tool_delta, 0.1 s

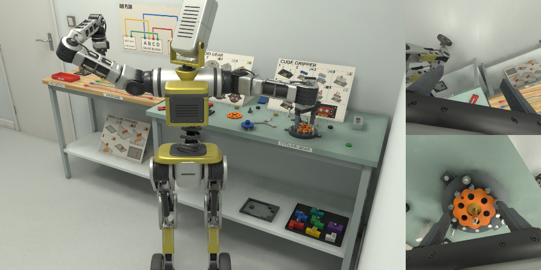R 498 729 1645, 0 100 0, -86 0 -52, 92. L -495 461 1760, 0 100 0, -43 0 90, 110. Base. Camera 778, 0 43 90, 100 0 0

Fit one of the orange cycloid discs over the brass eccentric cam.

R500500500500500500506
